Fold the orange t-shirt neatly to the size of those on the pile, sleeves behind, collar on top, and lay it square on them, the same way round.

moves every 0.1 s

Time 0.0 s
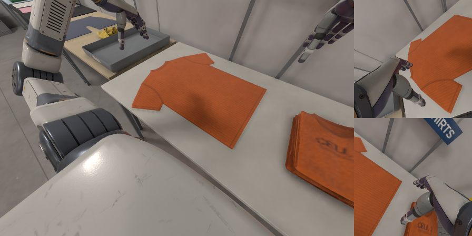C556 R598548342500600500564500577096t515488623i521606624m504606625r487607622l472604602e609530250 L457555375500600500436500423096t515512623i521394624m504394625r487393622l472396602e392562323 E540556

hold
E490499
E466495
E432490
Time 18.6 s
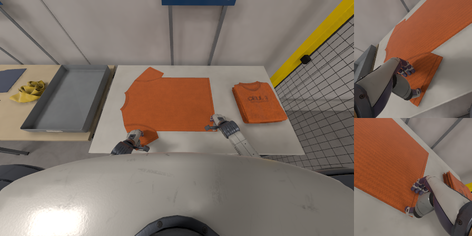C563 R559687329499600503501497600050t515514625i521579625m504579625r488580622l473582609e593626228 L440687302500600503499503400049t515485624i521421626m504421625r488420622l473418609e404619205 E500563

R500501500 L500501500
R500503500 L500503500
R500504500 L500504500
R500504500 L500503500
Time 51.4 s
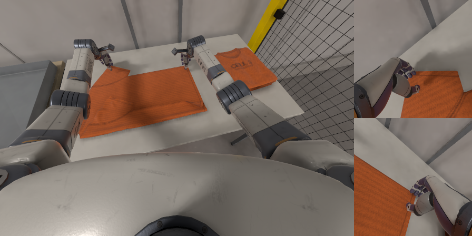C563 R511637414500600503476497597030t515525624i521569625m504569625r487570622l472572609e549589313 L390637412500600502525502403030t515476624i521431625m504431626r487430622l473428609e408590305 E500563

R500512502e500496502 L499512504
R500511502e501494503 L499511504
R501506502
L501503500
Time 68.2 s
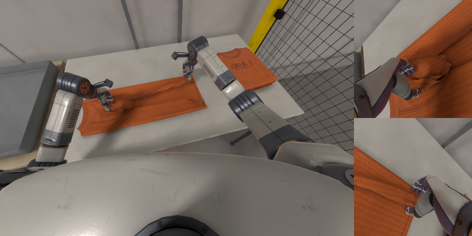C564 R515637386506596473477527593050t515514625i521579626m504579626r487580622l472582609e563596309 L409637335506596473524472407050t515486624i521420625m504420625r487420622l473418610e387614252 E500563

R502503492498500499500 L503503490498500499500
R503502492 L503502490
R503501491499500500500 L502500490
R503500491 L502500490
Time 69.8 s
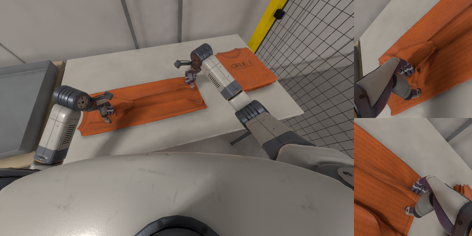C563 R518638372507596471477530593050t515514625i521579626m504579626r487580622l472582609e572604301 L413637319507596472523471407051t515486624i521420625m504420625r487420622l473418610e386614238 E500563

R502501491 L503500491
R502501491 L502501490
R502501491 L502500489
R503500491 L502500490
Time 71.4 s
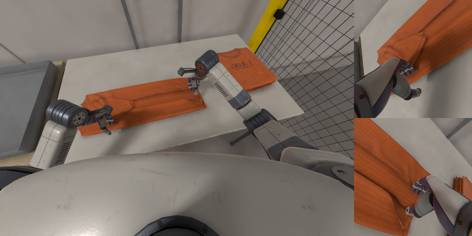C563 R522636358507596471477530593050t515514625i521579626m504579626r487580622l472582609e580608294 L417635303507596472523471407051t515486624i521420625m504420625r487420622l473418610e386613225 E500563

R502494494 L502493493
R501496496
R500499498
L500500500
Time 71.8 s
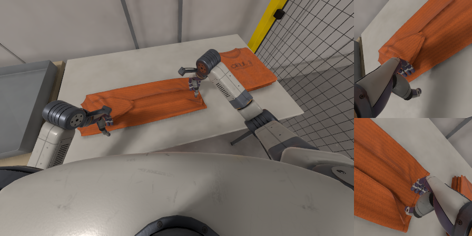C563 R522634356507595471477530593050t515514625i521579626m504579626r487580622l472582609e581608294 L418633301507596472523471407051t515486624i521420625m504420625r487420622l473418610e386613224 E500563

hold
hold
R502499496504500501500 L501496501500501500500t500495500i500511500m500511500r500510500l500510500
R504498493508500502500 L501492502501503500500
R505498490511500502500 L501488502502504500500t500495500i500505500m500505500r500505500e490492506
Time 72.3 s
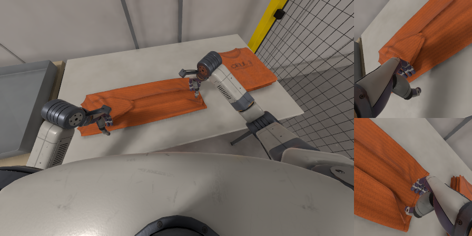C564 R523634355506597476476525594050t515514625i521579626m504579626r487580622l472582609e584609291 L418632302507596472522471407039t515482624i521428625m504428625r487427622l473426610e386613225 E500563

R505497490510500502500 L501487502502504500500t500496500i500502500m500502500r500503500e486488506
R505498490510500502500 L501486503501504500500t500496500i500501500m500501500e485487508
R505499490510500503500 L502486504501505499500t500496500e486487509
R505500489510500503500 L502486505501506499500i500502500e483483509
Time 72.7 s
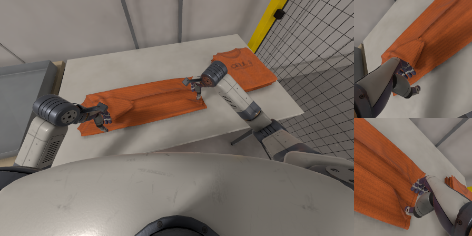C563 R525633352503600490476510597050t515514625i521579626m504579626r487580622l472582609e590612284 L418626303505596474516473405032t515478624i521430625m504430625r487430622l473428610e380608228 E500563

R506501489510500503500 L502485506502506499500t501491498i500505499m500503499e481480510
R506502489509500502500 L503485507502506500500t500499500i501500500m500500501e485484511
R505503489509500502500 L503486508502506500500i500499500m500499500e491490513
R505504491510500503500 L504487511502506499500
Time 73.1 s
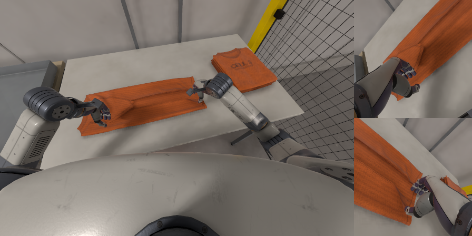C563 R527633348500600504476496597050t515514625i521579626m504579626r487580622l472582609e596614275 L419620306503597476507476403028t515474624i521432625m504431625r487430622l473428610e374601233 E500563

R504505493510500503500 L505487513502507499500
R503506496510500503500 L506488515503507499500i500499500
R502506498511499503500 L506489517503507500500
R501507501511500503500 L506490518503507499500
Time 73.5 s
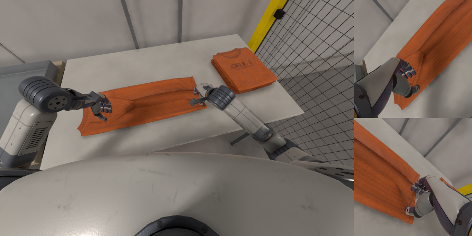C563 R528636346495598519476481595050t515514625i521579626m504579626r487580622l472582609e601616266 L422615312502598479498479402030t515476624i521431625m504430625r487430622l473428610e373600240 E500563

R500506503510500502500 L506490520502508499500
R498505506507500502500 L507492521502508499500
R498504508 L508493522503508500500
R497502510 L509494523503508500500
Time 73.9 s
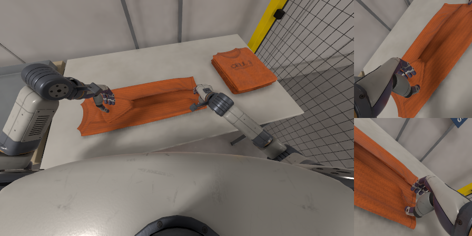C563 R527637349493596529476471593050t515514625i521579626m504579626r487580622l472582609e601618262 L424612320501598482486482403030t515476624i521431625m504430625r487430622l473428610e373599250 E500563

R498500510 L509494523503508499500
R497499510 L509495523503508499500
R497499510 L509496522503508499500
R497499510 L509496522503508499500
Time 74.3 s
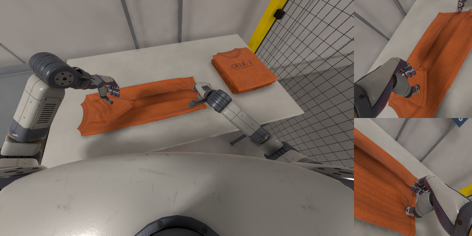C563 R526637353493596528476471593050t515514625i521579626m504579626r487580622l472582609e599618265 L428610330499599486475486404030t515476624i521431625m504430625r487430622l473428610e375599259 E500563

R498499510 L509497522503507499500
R498500510 L508497522503507499500
R497500510 L508498521503508499500
R497501510 L509498520503508499500
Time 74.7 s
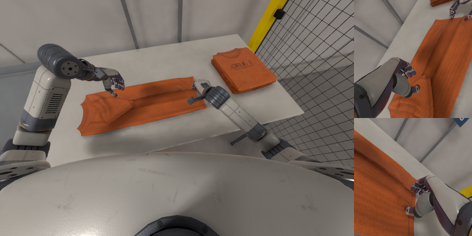C563 R525637357493596528476471593050t515514625i521579626m504579626r487580622l472582609e597618268 L432609339499599489465490407030t515476624i521431625m504430625r487430622l473428610e378600266 E500563

R497501509 L508499519503507500500
R498501509 L508499518503507500500
R498501510 L508499518503507499500
R498501511 L508499517503506499500
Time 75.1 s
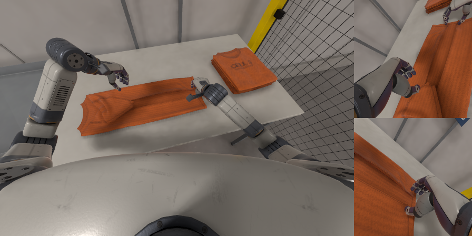C563 R524638361493596528477471593050t515514625i521579626m504579626r487580622l472582609e595618271 L435608346499600493455493411030t515476624i521431625m504430625r487430622l473428610e382600272 E500563

R498501511 L507500517502506499500
R498499510 L507500516502506500500
R497498509 L507500515502506500500
R497497509499500499500 L506499513502506500500
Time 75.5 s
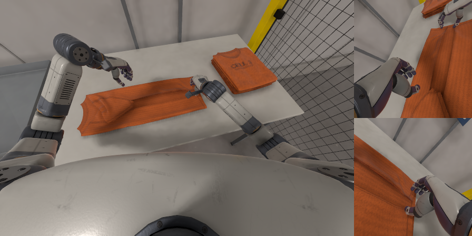C563 R523637365493596528476471593050t515514625i521579626m504579626r487580622l472582609e593618274 L438608353499600496448496415030t515476624i521431625m504430625r487430622l473428610e385600277 E500563

R497496508498500499500 L506499513502505499500
R498494508497500499500 L505500512502504499500
R499494506495500499500 L505501511502504500500
R498492506495500499500 L504500510502504500500
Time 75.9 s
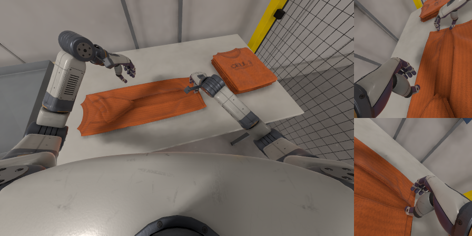C563 R523636368494597524476475594050t515514625i521579626m504579626r487580622l472582609e590616278 L440608358499600498442498418030t515476624i521431625m504430625r487430622l473428610e387600280 E500563

R498492505495500499500 L504500509502504500500
R499494503497500499500 L502500506
hold
hold
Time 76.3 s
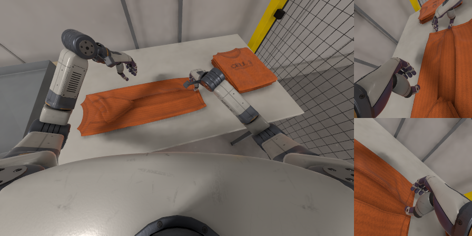C564 R522633369495598520476480595050t515514625i521579626m504579626r487580622l472582609e589614282 L441608361499600500439500421030t515476624i521431625m504430625r487430622l473428610e389600282 E500563

R500500500
hold
R500500500500499500500t500505500i500494500m500494500r500495500l500493500 L503500501500501500500
R501499498499496499500e507495502 L507501503500502499500
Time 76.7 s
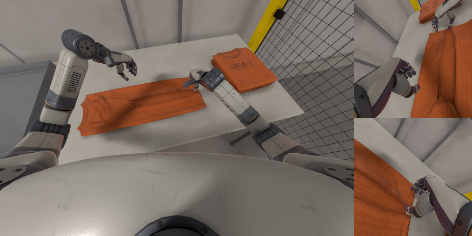C563 R522633369495598520475480595048t515515625i521578626m504578626r487579622l472580609e589614282 L441608361499600500439500421030t515476624i521431625m504430625r487430622l473428610e389600282 E500563

R502498496499494499500t500505500i500494500m500494500r500495500l500494500 L511502505500504499500
R502498495499492499500t500505500i500495500m500495500r500495500l500495500 L514503506500505500500
R501498494500491499500t500505500r500495500 L515503507500505500500
R502498494500490499500t500501500m500499500 L517503508500505500500
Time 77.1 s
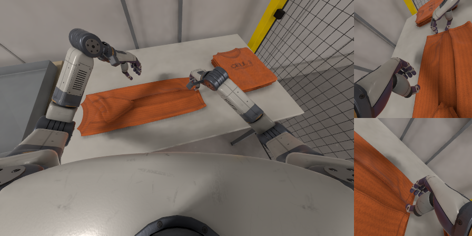C563 R523633367495598518465481592034t515522625i521570626m504571626r487572622l472572609e593612282 L446609363500600500434500425030t515476624i521431625m504430625r487430622l473428610e392600285 E500563

R502498493499489499500t500505499i500496499m500497499 L518503508500505500500
R502497493499489499500t500502500i500499500m500499500 L519503509500506500500
R502497493499489499500m500499500 L520503509500507500500
R503497493499488499500 L522504509501507499500
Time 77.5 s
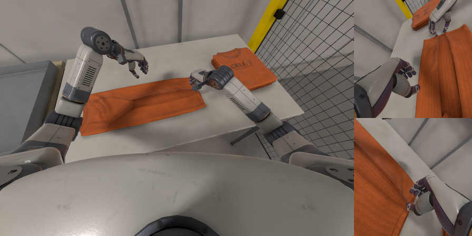C563 R523631364494598516451483586029t515525625i521569626m504569626r487570622l472572609e598608282 L454610367500600500428500431030t515476624i521431625m504430625r487430622l473428610e398600291 E500563

R503497492499487499500 L522504510501507499500
R503497491499486499500 L523504510500507499500
R503497491499486499500 L524504511500508500500
R503498491498486499500 L526505511500508500500
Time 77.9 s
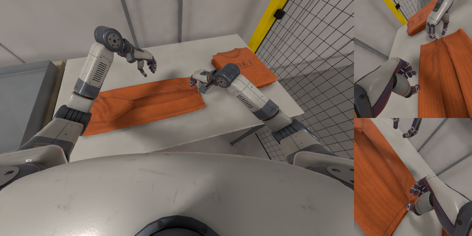C563 R525630361493599514436484575030t515524625i521569626m504569626r487570622l472572609e603604282 L464612371501600500421501438030t515476624i521431625m504430625r487430622l473428610e404600296 E500563

R503498491498485499500 L526505510501508500500
R502497490499485499500 L527506510501508499500
R503497489499484498500 L527506510501509499500
R502498488499484498500 L528506511500509499500
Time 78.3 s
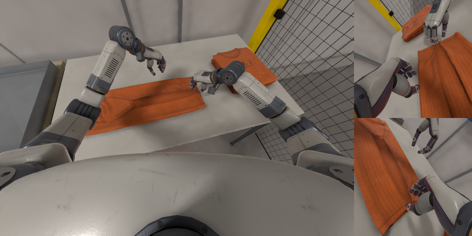C563 R525629357492599511421487560030t515524625i521569626m504569626r487570622l472572609e607600282 L475614375502600500414502448030t515476624i521431625m504430625r487430622l473428610e413599301 E500563

R503499489498484498500 L528506511500509500500
R502500488498485499500 L528507510501509500500
R503499489499485499500 L528507509501508499500
R503500489499484498500 L528508508501508499500
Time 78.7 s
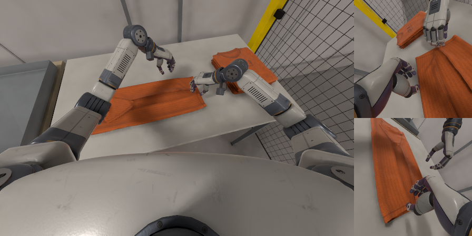C563 R526629352492599508409490541030t515524625i521569626m504569626r487570622l472572609e609597283 L486617379502600500409502459030t515476624i521431625m504430625r487430622l473428610e422597306 E500563

R502500490499485498500 L527508508500508500500
R502501489498485498500 L527509508500509500500
R502502490498485499500 L526510508500508499500
R502503491499486499500 L525510507501508499500
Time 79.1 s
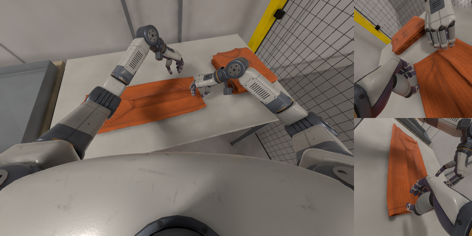C563 R527629347494600504402493521030t515524625i521569626m504569626r487570622l472572609e609596284 L497621382503600500404502471030t515476624i521431625m504430625r487430622l473428610e432594311 E500563

R501504492499486499500 L523511506501506500500
R501505492499487498500 L522511506
R502505493499487498500 L520512505
R502505494499488499500 L519512505
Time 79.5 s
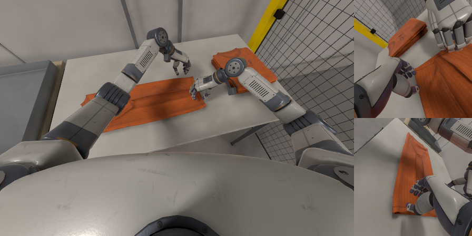C563 R528631344495600502400495502030t515524625i521569626m504569626r487570622l472572609e608596286 L506626384502600500403502476030t515476624i521431625m504430625r487430622l473428610e441591313 E500563

R501505495499489499500 L517512504
R500506496499489499500 L515512504
R501506496499490499500 L514513504
R501506496499491499500 L513512503e510494502
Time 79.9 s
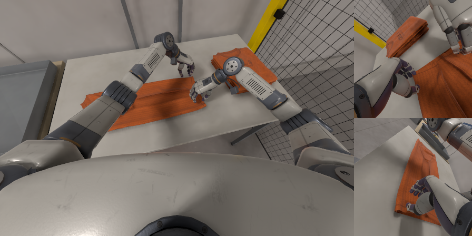C563 R529633342496600500401496487030t515524625i521569626m504569626r487570622l472572609e606596288 L513631386503600500403503476030t515476624i521431625m504430625r487430622l473428610e447590313 E500563

R501505496499492499500 L511512502e506493503
R500505497499492499500 L510511502e506493503
R500504498500494499500 L507508502
hold
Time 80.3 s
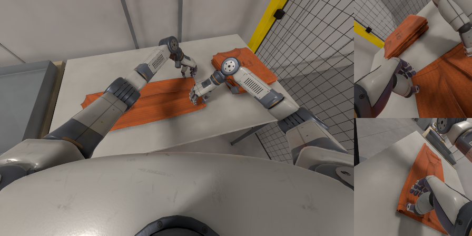C563 R529635341497600499403497476030t515524625i521569626m504569626r487570622l472572609e605596289 L517635387503600500403503476030t515476624i521431625m504430625r487430622l473428610e450587314 E500563

hold
hold
hold
R500504500 L500505500
R501508500 L500510501
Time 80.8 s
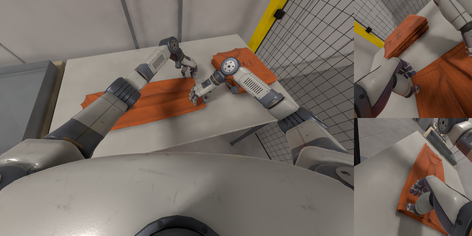C563 R529636341498600499403497476030t515524625i521569626m504569626r487570622l472572609e605596289 L517636387503600501403503476030t515476624i521431625m504430625r487430622l473428610e451588314 E500563

R501511499 L500513501e500498500
R501510499 L500511501e499497501
R500507499
L500502500
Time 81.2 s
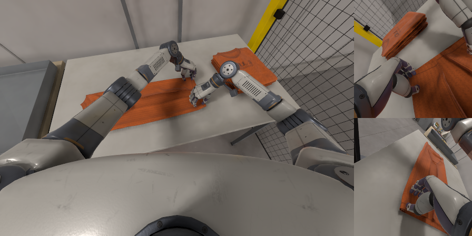C563 R529640340498600499403497476030t515524625i521569626m504569626r487570622l472572609e605597288 L517640387503600500403503476030t515476624i521431625m504430625r487430622l473428610e451587314 E500563

hold
hold
R500501500 L500501500
R500503500 L500502500
R500504500 L500503500
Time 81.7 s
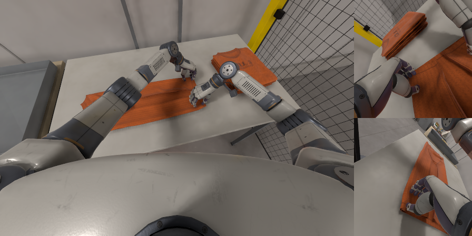C563 R529640340498600499403497476030t515524625i521569626m504569626r487570622l472572609e604598288 L517640387503600501403503476030t515476624i521431625m504430625r487430622l473428610e451587314 E500563

R500504500 L500504500
R500504500 L500504500
R500504500 L500504500
R500504500 L500505500
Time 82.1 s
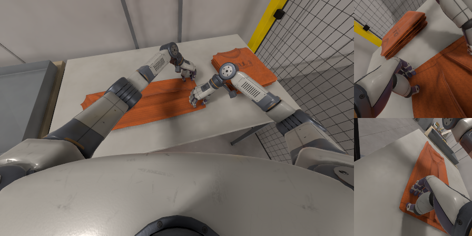C563 R529641340498600500403498476029t515524625i521569626m504569626r487570622l472572609e604598288 L517641388503600501403503476031t515476624i521430625m504430625r487430622l473428610e452587314 E500563

L500505500m500501500
Rt499500499i500501499
R500504501 Lm500500501
L500505500m500500501
R500504501i499501500m500501499
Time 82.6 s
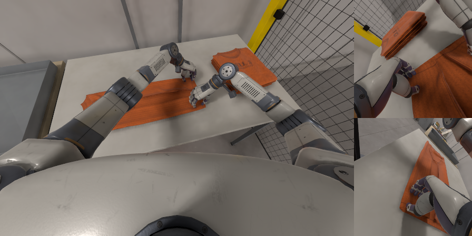C563 R529642341498600500403498476030t515524624i521569625m504569625r487570622l472572609e604598288 L517642388503600501403503476030t515476624i521431625m504431625r487430622l473428610e452587315 E500563

Rt500499500i499502500m500500499r500496500l501497500 Li500500501
Rt500504500i500499500m500498500r500495500l501495500
Rt501509499i500496500m500497500 Lt500499500
Rt501515497i500493499m500495499
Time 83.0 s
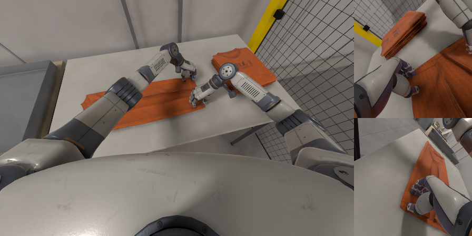C563 R529642341498600500403498476023t516529623i521567625m504567625r487565622l473567609e604598288 L517642388503600501403503476030t515476624i521431626m504431626r487430622l473428610e452587315 E500563

Ri500494499r500498500l500498500 Lt501499500
Rt500505499m500497500r500497500l500497500 Lm500499500
Rt500507498i500495499m500496500r500497500 Lt500495500i500507500m500505500r500505500l500505500
R501503500t502517494i500489497m500493499r500497500l500498500
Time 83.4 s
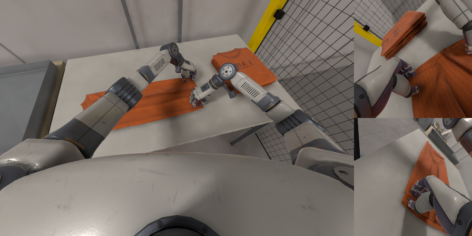C563 R529642341497600500403497476009t516539621i521562624m504563624r487562622l473564609e604598288 L517642388503600501403503476026t515475624i521434626m504433626r487433622l473431610e452587315 E500563

R501504500t503523490i499486496m500491498l500498500 Lt500495500i500508499m500505500r500505500
Rt503520491i499486496m500492498r500497500l500497500 Lt500495500i500508499m500505500r500506500l500506499
R501504501m500492497r500497500l500497500 Lt501495500m500505500l500506500
Rt503519491i500485495m501491497r500496500l500497500 L499506501t501495500i500506500m500505500r500506500l500505500
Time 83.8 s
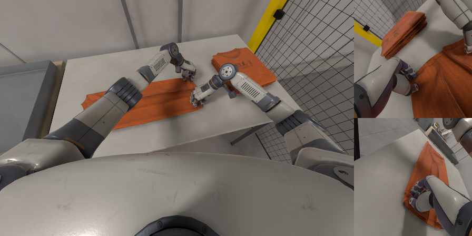C563 R529642341497600500403497476001t516544620i520560624m504560624r487559622l473561609e604598288 L517642388503600501403503476015t514470625i521442626m504440625r487439622l472437609e452587315 E500563

Rt503520490m501491497l500497500 Lt501494500i500505500m500505500r500506500l500505500
R501505501i500484494m501491497r500497500l500497500 Lt501494500i500506500m500505500r500506500l500506500
Rt503521490m500490497r500497500 Lt500493499i500507499m500505500r500506500l500506500
Rl500498500 L499506500t500497499i500508499m500505500r500506500l500506500
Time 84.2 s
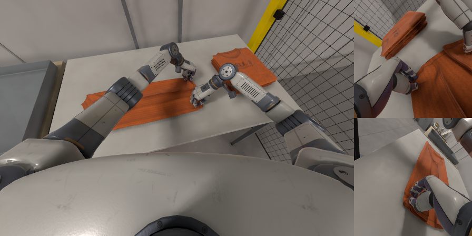C563 R529642341497600500403497476000t517544620i521560624m504559625r487556622l473558609e604598288 L517641388503600501403503476007t514468625i521447626m504445626r487447622l472444610e452587315 E500563

Rt502521489i499483494m500490496 Li500507498m500505500r500506500l500506500
R501505501t502522489m500489496r500497499l500498500 Li500506498m500506499r500506500l500506500
R501504501 Lm500506499
R501505501499500499500i498482493m501489496 Lt502485496i499506498m500503498
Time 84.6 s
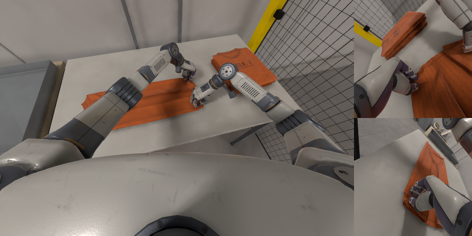C563 R529642341497600500403497476000t517544621i522559625m503558625r487555622l472556609e604598288 L517641388503600501403503476005t514470625i522450625m504449626r487453622l472451610e452587315 E500563

Rt503524488r500498500l500499500 Lt504472490i498513495m501506497
Rl500499500 Lt505461482i497519490m501509494
R502504500i498481492m500489495r500498500
Rl500499500 Li497520490
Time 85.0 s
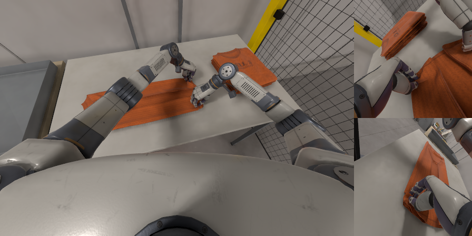C563 R529642341497600499403497476000t516544621i520560625m503558625r487554622l472555609e604598288 L517641388503600501403503476001t515465624i522450626m504449625r487453622l472451610e452587315 E500563

R501505501t503524487
Lm501510495
Rr501498500 L499505501
Rm502489495 Lt505464483
R501504501 L499506500
hold
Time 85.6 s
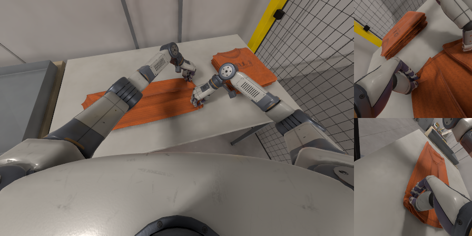C563 R529642341497600499403497476000t515544621i518560625m504557625r488552622l472554609e604598288 L517641388503600501403503476001t515465624i522450626m505449625r487453622l472451610e452587315 E500563

Rr500499499
hold
hold
R501505501
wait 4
R500499501 L499501500
R499494501 L498495500
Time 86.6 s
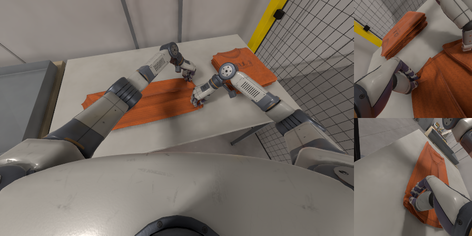C563 R529641340498600499403498476000t515544621i518560625m504557625r488552622l472554609e604598288 L517641388503600501403503476000t515464624i522449626m505448625r487453622l472451610e452587314 E500563

R498489501 L497490500e488495503
R497485500 L496485499m499511495
R496481498 L495481499
R495480498 L495480498
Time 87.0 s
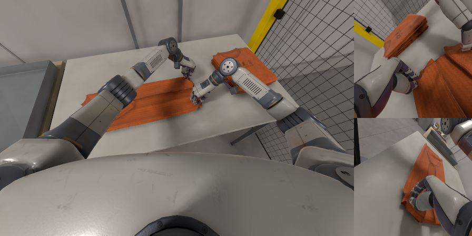C563 R528635340498600499403498476000t515544621i518560625m504557625r488552622l472554609e604596289 L515635387503600501403503476000t514464624i522449626m502449626r487453622l472451610e447586315 E500563

R495479499 L494480499t505464482i496522489m503511494
R494479499 L494479499
R492477498 L493477499
R491476498 L492476498m499512494
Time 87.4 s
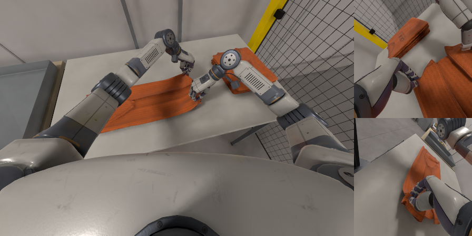C563 R525626339498600499403498476000t515544621i518560625m504557625r488552622l472554609e604594292 L513626386503600501403503476000t515464624i523449626m506448626r487453622l472451610e442584316 E500563

R489475497 L490475497
R488476497 L488476497
R487476497 L487476497
R486476497 L486476497
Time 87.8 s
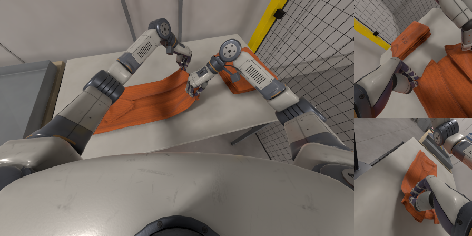C563 R520616338498600499403498476000t515544621i518560625m504557625r488552622l472554609e602591295 L508616385503600501403503476000t515464624i522449626m501450626r487453622l472451610e437582317 E500563

R485476496 L485476496
R484478496 L484478495
R483479496 L483479495
R482480496 L482480495
